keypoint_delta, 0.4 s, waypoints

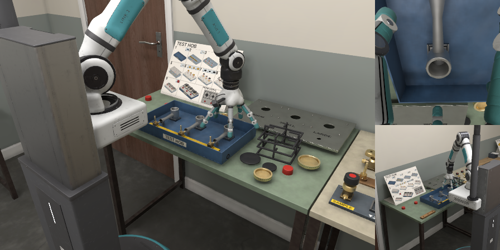R 149 553 1048, 0 100 0, 8 0 100, 156, tips 0 -86 148, 102 -33 138, 51 70 148, -50 69 148, -102 -33 138. Base. Camera 632, -1 47 88, 100 3 0

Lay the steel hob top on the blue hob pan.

R501495500496500495503500504t500496498i509497492m502502499r498503499l489496491 B500500500
